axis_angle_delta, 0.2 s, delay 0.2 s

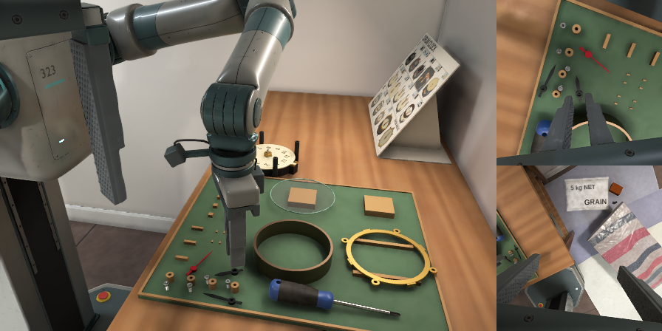R 426 -488 349, 0 0 -100, -58 -82 0, 128. L 493 -161 53, 0 0 -100, -46 89 0, 20. Base. Camera 626 -665 508, -19 86 -48, 98 21 0

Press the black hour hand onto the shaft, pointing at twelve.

right position: 0.0 0.0 0.0; rotation: -1.00 -0.01 0.00 0.1
left position: -0.2 0.0 -2.9; rotation: -0.89 -0.45 0.09 0.1
base: 0.0 0.0 0.0
